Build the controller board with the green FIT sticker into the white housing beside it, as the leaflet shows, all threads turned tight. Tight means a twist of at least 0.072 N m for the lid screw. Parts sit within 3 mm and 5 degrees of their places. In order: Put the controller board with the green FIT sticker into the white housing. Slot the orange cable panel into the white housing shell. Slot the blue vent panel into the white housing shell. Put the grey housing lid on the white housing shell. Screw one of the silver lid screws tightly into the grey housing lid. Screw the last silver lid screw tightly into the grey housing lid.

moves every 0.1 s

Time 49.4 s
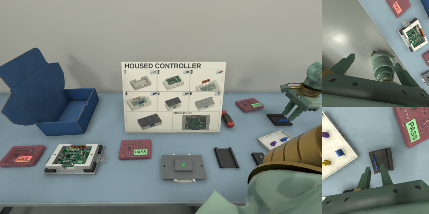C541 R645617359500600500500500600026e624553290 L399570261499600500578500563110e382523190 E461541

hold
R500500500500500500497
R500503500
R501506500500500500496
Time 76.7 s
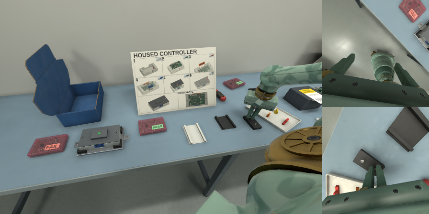C541 R608625364500600500414500550008e617532303 L399571261499600500578500563110e382523190 E461541

hold
R500499500
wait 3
R500493500500500500490
R498485499500499500500
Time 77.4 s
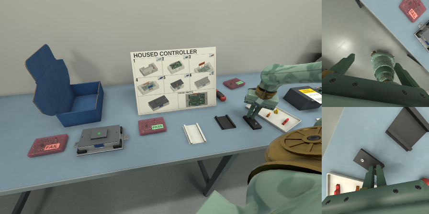C541 R608623364500600500413500550008e617532302 L399571261499600500578500563110e382523190 E461541

R491476497500495500500
R480472496500490500500
R463474494500481500500
R449479492500474500500
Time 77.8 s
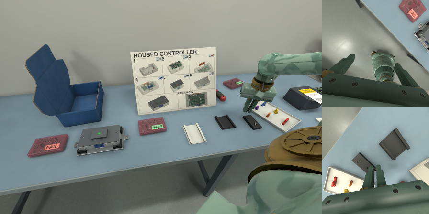C541 R596612362500600501404500530008e618527299 L399571261499600500578500563110e381523190 E461541

R443485490499470500500
R440490489499469500500
R438496489499469501500e494518517
R438499489499468501500
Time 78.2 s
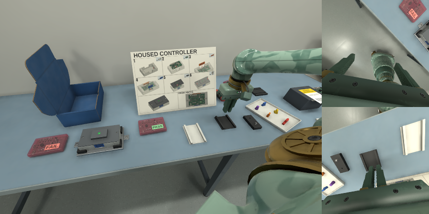C541 R569608357500600500402500482008e616531304 L399570260499600500578500563110e382523190 E461541

R438500490499467501500
R438500490500468500500
R439500489500469500500
R439500489500469501500
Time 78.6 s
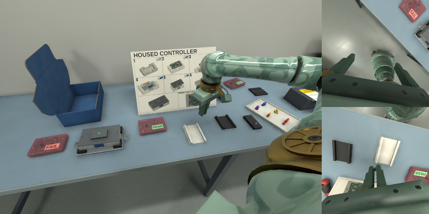C541 R542607352501600500422501437008e608545317 L399570260499600500578500563110e382523190 E461541

R438501489499468501500
R438501489499468500500e454536531
R438500489500468500500
R438499489501468500500
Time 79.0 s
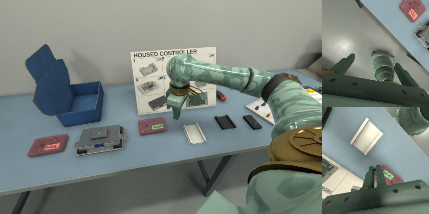C541 R515608348501600500461500408008e588561331 L399570261499600500578500563110e382523190 E461541

R439500488500469500500
R439500488500469501500
R439500488500468501500
R439500488500468500500
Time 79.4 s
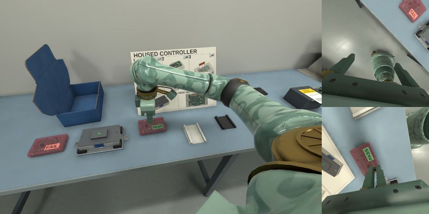C541 R488608343501600500510500400008e561569337 L399570261499600500578500563110e382523190 E461541

R439500489500468500500
R441501489500469501500
R448506490500473501500
R459511492500478501500
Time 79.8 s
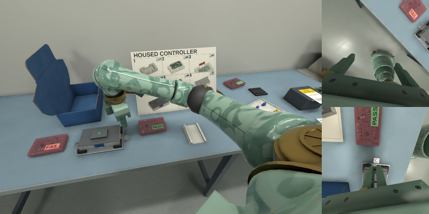C541 R463609338501600500552500414008e535573335 L399570261499600500578500563110e382523190 E461541

R477514495500488501500
R493515498500496501500
R500510501
hold
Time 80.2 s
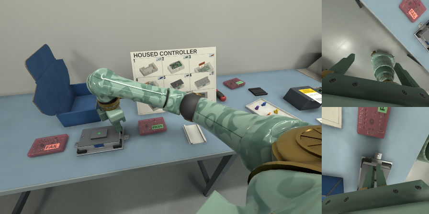C541 R459614338500600500558500418008e529578331 L399570261499600500578500563110e382523190 E461541

hold
hold
R499499498
R497499497e495502497
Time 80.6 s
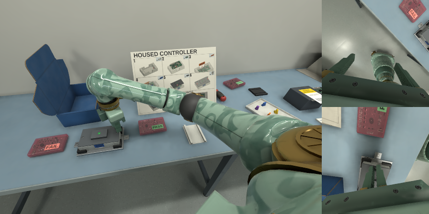C541 R458614337500600500558500418008e529578331 L399570261499600500578500563110e382523190 E461541

R495499496
R496499496
R498501498
R500502499
